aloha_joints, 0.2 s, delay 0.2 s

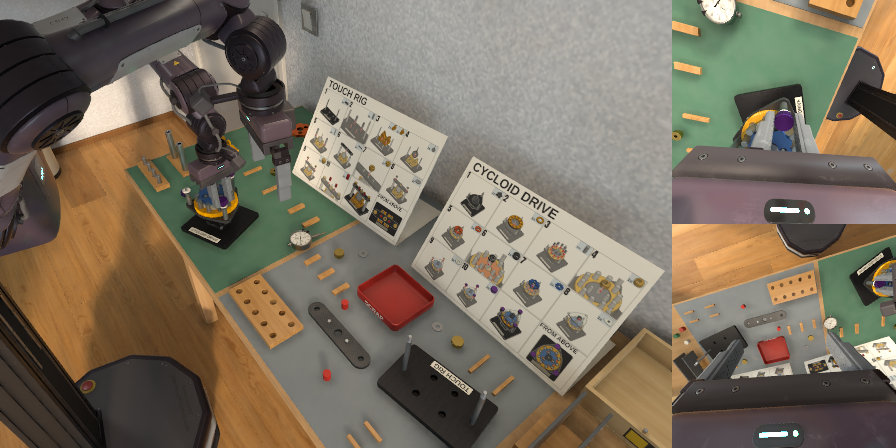R joints -31 146 46 95 -83 45 135, 485 -243 399, 0 0 -100, 0 100 0, 110. L joints 102 20 -111 101 -71 8 -81, 447 48 137, 0 0 -100, -95 -32 0, 24. Torso joints 781. Base. Camera 300 -854 869, 33 65 -68, 89 -45 0
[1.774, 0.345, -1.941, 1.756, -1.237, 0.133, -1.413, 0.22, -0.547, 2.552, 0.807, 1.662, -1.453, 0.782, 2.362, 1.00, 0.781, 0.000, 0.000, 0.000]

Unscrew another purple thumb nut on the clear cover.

[1.776, 0.348, -1.945, 1.764, -1.232, 0.129, -0.473, 0.00, -0.546, 2.550, 0.807, 1.664, -1.453, 0.781, 2.364, 1.00, 0.782, 0.000, 0.000, 0.000]
